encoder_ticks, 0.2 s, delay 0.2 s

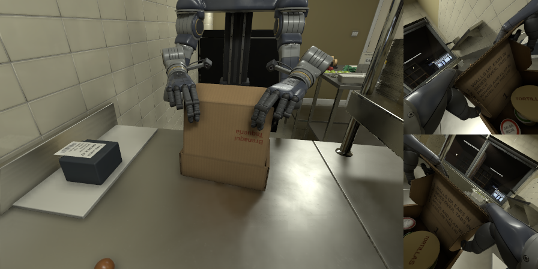R joints 23 27 -33 103 24 -61 -1, 588 -99 180, 40 22 -89, 84 30 45, 56, tips 15 12 124, 24 83 125, 7 83 125, -10 40 66, -22 39 59. L joints 7 32 -8 92 38 -67 -26, 610 90 182, 34 -31 -89, -76 47 -45, 58, tips 14 -11 124, 24 -83 125, 7 -84 125, -10 -40 66, -21 -39 60. Torso joints 691. Base. Camera 1100 17 404, -87 -15 -46, -17 99 0
2309,2358,1674,3217,2320,1355,2032,56,15,12,124,24,83,125,7,83,125,-10,40,66,-22,39,59,2132,2407,1959,3092,2484,1282,1749,58,14,-11,124,24,-83,125,7,-84,125,-10,-40,66,-21,-39,60,691,0,0,2048

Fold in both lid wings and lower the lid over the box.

2361,2168,1643,3287,2296,1563,1862,56,17,13,124,24,83,125,7,84,125,-10,41,66,-22,39,59,2153,2249,1965,3167,2599,1443,1549,56,17,-13,125,24,-84,126,7,-83,125,-10,-40,66,-21,-39,60,690,0,0,2048
